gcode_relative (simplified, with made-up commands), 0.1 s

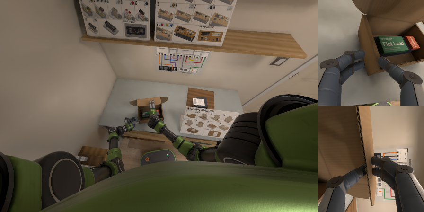R 554 -32 227, 99 -5 -12, 12 -1 99, 0, tips 0 -8 143, 12 7 145, -12 7 145. L 481 135 86, 68 -46 -57, -37 -89 28, 23, tips 0 21 145, 12 -19 147, -12 -20 147. Base. Camera 92 -12 1031, 46 -8 -88, -18 -98 0

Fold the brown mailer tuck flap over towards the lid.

T1 G91 G1 X-3.1 Y0.0 Z-3.7 A0.1 B1.2 C0.0 S0.0
T1 M100 (thumb) 0.0 -2.7 1.0
T1 M100 (index) 0.0 3.8 1.4
T1 M100 (middle) 0.0 3.9 1.4
T2 G91 G1 X0.0 Y0.0 Z0.0 A0.0 B0.0 C0.0 S20.5
